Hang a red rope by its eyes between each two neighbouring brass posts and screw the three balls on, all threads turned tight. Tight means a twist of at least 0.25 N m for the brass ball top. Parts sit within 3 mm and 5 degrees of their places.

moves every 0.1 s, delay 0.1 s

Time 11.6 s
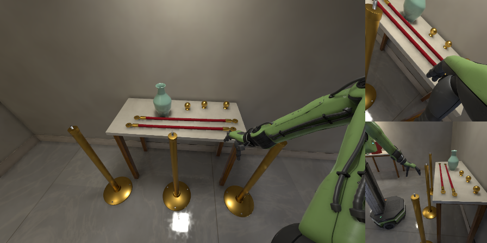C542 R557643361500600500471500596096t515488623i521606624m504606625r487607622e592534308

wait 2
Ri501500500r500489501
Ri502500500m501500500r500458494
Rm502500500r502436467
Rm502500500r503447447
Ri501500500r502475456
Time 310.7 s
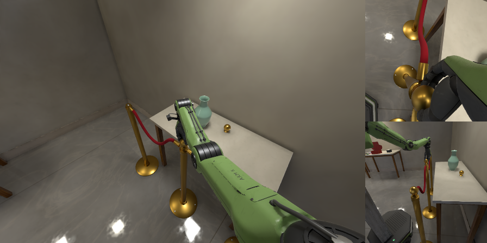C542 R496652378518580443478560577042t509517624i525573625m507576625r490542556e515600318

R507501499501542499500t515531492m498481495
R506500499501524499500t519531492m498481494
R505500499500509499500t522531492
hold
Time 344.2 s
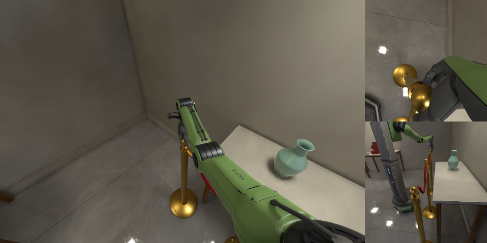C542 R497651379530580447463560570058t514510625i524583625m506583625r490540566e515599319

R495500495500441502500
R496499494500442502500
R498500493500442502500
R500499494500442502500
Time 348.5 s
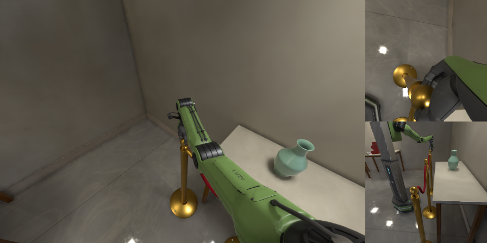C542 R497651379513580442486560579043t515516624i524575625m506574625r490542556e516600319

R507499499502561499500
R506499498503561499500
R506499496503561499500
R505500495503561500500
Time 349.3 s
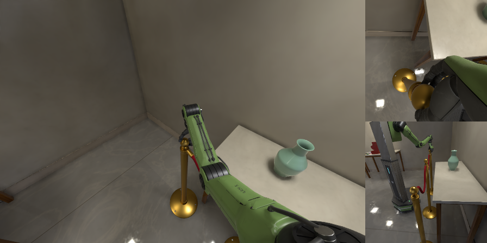C542 R498651378443582507582557494043t514517624i525576625m507576625r490543556e522616307

R499500494502561503500
R498501495501558503500
R497500496500553503500
R497500498499540502500
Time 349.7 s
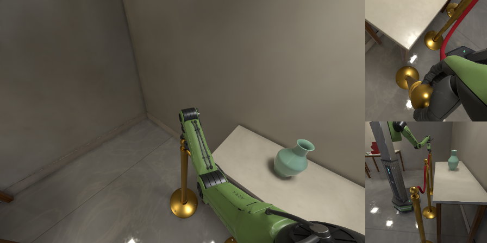C542 R498651377463580548550561438043t517516624i524575625m506574625r490543556e519619303

R498500499500520501500t501517497i498490499m500492498
hold
R500500500500501500500
hold
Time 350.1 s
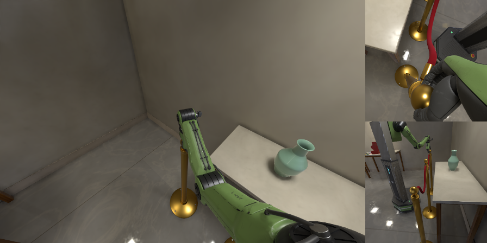C542 R498651377472579554537561430043t516516624i523575625m506574625r490543556e518619302

hold
R500500500501498500500t502514498i499493499m500494498
R500500501501497500500t501505500i500497500m500497500
R501500501501493500500t500499500i500501500m500501500
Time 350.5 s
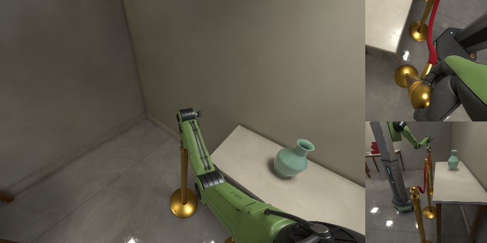C542 R498651377471579554538561430044t516516624i523575626m506574625r490543556e518619303

R501500501500485499500t500498500i500502500m500502500
R503500503500468498500t499497500i500503500m500503500
R504500505499452497500t499496500i500504500m500504500
R504499506499444497500t499495500i500506500m500507500r500498504
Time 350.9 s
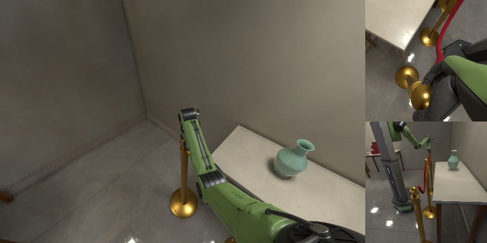C542 R498651377457580542559560446049t516513625i523578626m505577625r490543556e520619303

R502499506498441497500t499497500m501506500r500497506
R500499506498441498500t500499500r500497507
R499500506498441498500r500499506
R498500506498441499500r500500504
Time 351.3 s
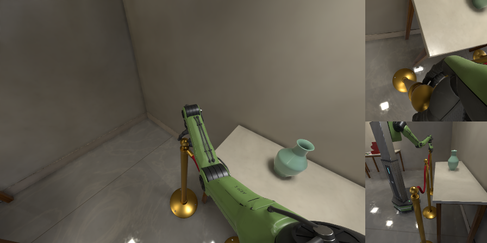C542 R498651378444583496582556507059t515510625i523583626m506583625r490540562e522616307

R498500505497442499500
R496500505497441500500r500500501
R495500504497441500500r500500501
R494500503498441501500
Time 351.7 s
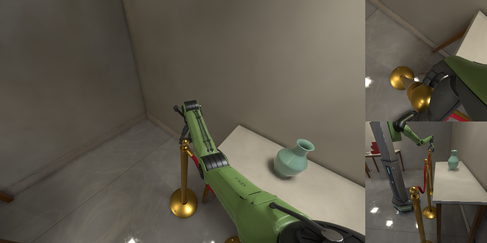C542 R498651379467582453551557564059t515510625i523583626m506584625r490540565e521609314

R494500502498442501500
R493500500499442502500
R493500499499441502500
R494500497499441502500
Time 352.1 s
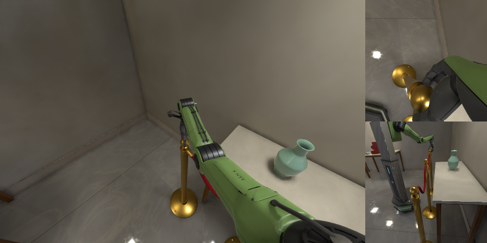C542 R497651379513580441487560579059t515510625i523583626m506584625r490540566e517601318

R495499496499442502500
R496500495499442502500
R497500494500441502500
R497500494500441502500
